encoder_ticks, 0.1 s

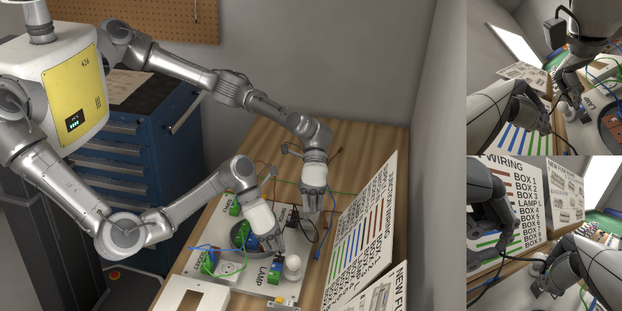R joints 45 12 -60 83 2 -100 127, 695 -28 76, 31 16 -94, 53 -85 3, 0, tips 16 37 133, 18 58 135, 7 49 68, -11 46 60. L joints 55 31 -44 71 98 -53 -51, 746 41 133, 8 -33 -94, -21 92 -34, 0, tips 19 -46 123, 19 -58 124, 7 -49 67, -11 -47 60. Torso joints 800. Base. Camera 912 -895 966, -30 77 -56, 94 35 -3
2562,2185,1371,2995,2065,911,3489,0,16,37,133,18,58,135,7,49,68,-11,46,60,2670,2397,1550,2856,3165,1441,1470,0,19,-46,123,19,-58,124,7,-49,67,-11,-47,60,800,0,0,2048

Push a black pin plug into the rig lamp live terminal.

2556,2183,1366,2982,2060,925,3493,0,21,73,116,26,23,114,7,48,68,-11,45,61,2670,2397,1550,2856,3165,1441,1469,0,21,-63,115,22,-43,115,7,-48,68,-11,-46,60,800,0,0,2048
